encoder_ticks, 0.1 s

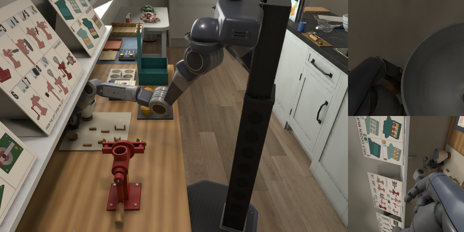R joints -8 -40 70 126 139 -94 55, 220 -217 385, 7 87 48, 90 15 -41, 29, tips 15 16 124, 15 77 125, 7 43 74, -10 40 66, -21 39 60. L joints -20 41 30 53 -32 -54 22, 665 188 23, 2 0 -100, -93 -35 -2, 15, tips 15 -31 124, 24 -60 125, 6 -62 125, -10 -41 58, -21 -40 53. Torso joints 608. Base. Camera -93 1082 781, 25 -81 -54, -95 -31 2
1955,1590,2844,3486,3625,979,2677,29,15,16,124,15,77,125,7,43,74,-10,40,66,-21,39,60,1819,2512,2386,2652,1684,1438,2298,15,15,-31,124,24,-60,125,6,-62,125,-10,-41,58,-21,-40,53,608,0,0,2048

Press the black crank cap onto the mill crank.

1957,1589,2844,3486,3626,978,2676,29,15,15,124,14,77,125,6,43,74,-10,40,65,-21,39,59,1776,2444,2386,2795,1710,1432,2298,0,18,-57,114,22,-48,121,5,-51,120,-10,-42,56,-21,-41,51,608,0,0,2048
